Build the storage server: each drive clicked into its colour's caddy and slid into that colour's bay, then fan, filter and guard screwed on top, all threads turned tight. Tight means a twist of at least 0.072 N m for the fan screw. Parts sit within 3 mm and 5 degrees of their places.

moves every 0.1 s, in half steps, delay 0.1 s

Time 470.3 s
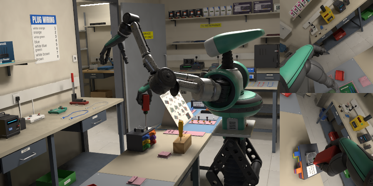C510 R501615802501600503406502465035t516521624i521571625m503572625r488564622l472567609e604584818 L466534669500600500592500461096t515512623i521394624m504394625r487393622l472396602e519553622

R502492500500488500500
R502492500500490500500
R502494500500494500500
hold
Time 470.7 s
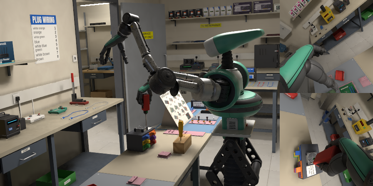C510 R501615803500600503409502459035t516521624i521571625m503572625r488564622l472567609e603584818 L465534670500600500592500461096t515512623i521394624m504394625r487393622l472396602e519553622

hold
hold
R500484498500498498500
R500476498500494498500
R499478498500490500500
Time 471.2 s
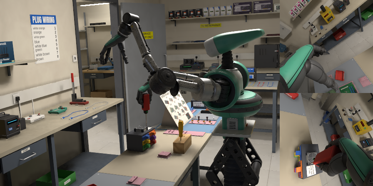C510 R501613802501600503410502457035t516521624i521571625m503572625r488564622l472567609e602583818 L465534670500600500592500461096t515512623i521394624m504394625r487393622l472396602e519553622

R498492500500486500500
R500500500498488500500
R500506500500492500500
R500504500500496500500
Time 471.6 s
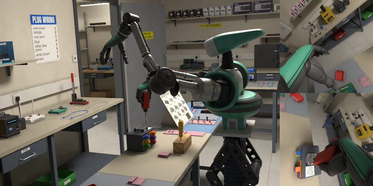C510 R501612802501600502413502450035t516521624i521571625m503572625r488564622l472567609e601584817 L465534669500600500592500461096t515512623i521394624m504394625r487393622l472396602e519553622

R500500498
hold
hold
hold
R502502499
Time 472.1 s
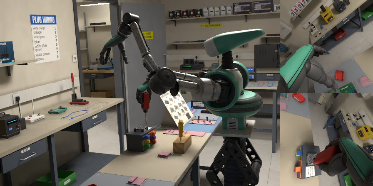C510 R501613802501600502414502449035t516521624i521571625m503572625r488564622l472567609e601584817 L465534669500600500592500461096t515512623i521394624m504394625r487393622l472396602e519553622

R502506499502502500500
R502506499t505555471m501480493r502501500
R502504500500504500500
R502504500
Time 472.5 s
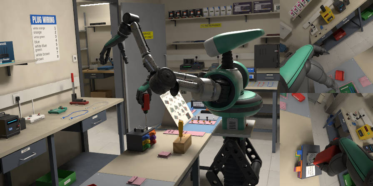C510 R501614802501600503413502450035t515521624i522571625m504572625r488565622l472567609e601584817 L465534670500600500592500461096t515512623i521394624m504394625r487393622l472396602e519553622

R500504500m501479492r501498499
R500504500501502502500
R500506500r501496499
R502506500500502500500
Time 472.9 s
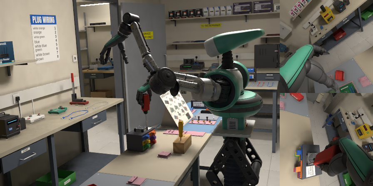C510 R501615802500600503412502452035t514521624i522571625m505572625r488565622l472567609e602585817 L466534669500600500592500461096t515512623i521394624m504394625r487393622l472396602e519553622

hold
R500506500500504500500r501498499
hold
hold
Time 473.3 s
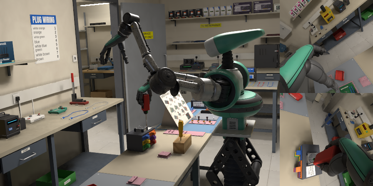C510 R501615802500600503411502454035t514521624i522571625m505572625r488565622l472567609e602585817 L466534669500600500592500461096t515512623i521394624m504394625r487393622l472396602e519553622

R501506502499502498500t508554471r502496499
R501506502500504498500
R500506502500504500500
Rr501498499
